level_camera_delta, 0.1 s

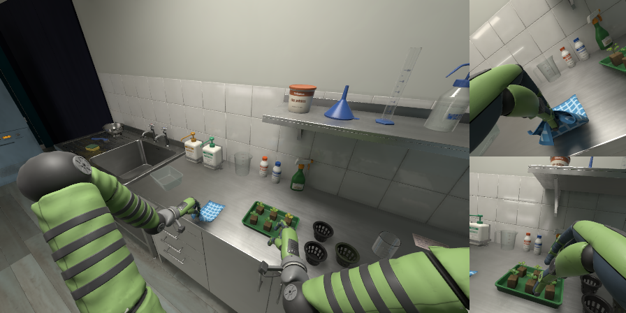R 138 558 415, -17 71 69, 43 -58 70, 22, tips 16 14 147, 15 69 144, 6 34 80. L -179 671 632, 26 84 47, -41 54 -74, 0, tips 16 -28 146, 15 -43 145, 6 -36 76. Camera 747, 0 49 87, 100 0 0

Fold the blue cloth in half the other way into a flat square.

R500500500500500500501t498499500i500500500m500500501 L510489518480500511500t501475497i506526485m501500496
